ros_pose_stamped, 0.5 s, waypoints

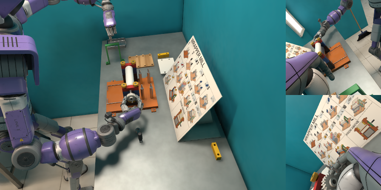R 440 -223 121, 35 93 0, 92 -35 -21, 30, tips 13 23 124, 23 68 126, 4 68 125, -10 43 55. L 508 221 189, 0 0 -100, 25 97 0, 28, tips 15 -17 124, 15 -76 126, 6 -44 75, -10 -40 66. Base. Camera 226 -927 878, 25 66 -71, 90 -42 -7
right_pose: {position: {x: 0.4396, y: -0.2235, z: 0.1206}, orientation: {x: -0.620, y: -0.339, z: -0.538, w: 0.460}}
right_gripper: {position: 0.0301}
right_thumb: {thumb_x: 0.0134, thumb_y: 0.0230, thumb_z: 0.1240}
right_index: {index_x: 0.0230, index_y: 0.0682, index_z: 0.1255}
right_middle: {middle_x: 0.0036, middle_y: 0.0679, middle_z: 0.1249}
right_ring: {ring_x: -0.0100, ring_y: 0.0432, ring_z: 0.0553}
left_pose: {position: {x: 0.5080, y: 0.2210, z: 0.1890}, orientation: {x: 0.127, y: 0.992, z: -0.001, w: 0.001}}
left_gripper: {position: 0.0275}
left_thumb: {thumb_x: 0.0151, thumb_y: -0.0173, thumb_z: 0.1244}
left_index: {index_x: 0.0150, index_y: -0.0761, index_z: 0.1256}
left_middle: {middle_x: 0.0063, middle_y: -0.0436, middle_z: 0.0747}
left_ring: {ring_x: -0.0098, ring_y: -0.0403, ring_z: 0.0657}
base: {forward: 0.0000, left: 0.0000, turn_left: 0.000}

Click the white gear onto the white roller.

right_pose: {position: {x: 0.4430, y: -0.2145, z: 0.1202}, orientation: {x: -0.620, y: -0.339, z: -0.538, w: 0.460}}
right_gripper: {position: 0.0152}
right_thumb: {thumb_x: 0.0184, thumb_y: 0.0650, thumb_z: 0.1059}
right_index: {index_x: 0.0204, index_y: 0.0448, index_z: 0.1173}
right_middle: {middle_x: 0.0048, middle_y: 0.0464, middle_z: 0.1151}
right_ring: {ring_x: -0.0107, ring_y: 0.0427, ring_z: 0.0556}
left_pose: {position: {x: 0.5081, y: 0.2210, z: 0.1890}, orientation: {x: 0.127, y: 0.992, z: -0.001, w: 0.001}}
left_gripper: {position: 0.0280}
left_thumb: {thumb_x: 0.0152, thumb_y: -0.0174, thumb_z: 0.1250}
left_index: {index_x: 0.0148, index_y: -0.0762, index_z: 0.1255}
left_middle: {middle_x: 0.0069, middle_y: -0.0437, middle_z: 0.0744}
left_ring: {ring_x: -0.0099, ring_y: -0.0403, ring_z: 0.0656}
base: {forward: 0.0002, left: 0.0001, turn_left: 0.000}
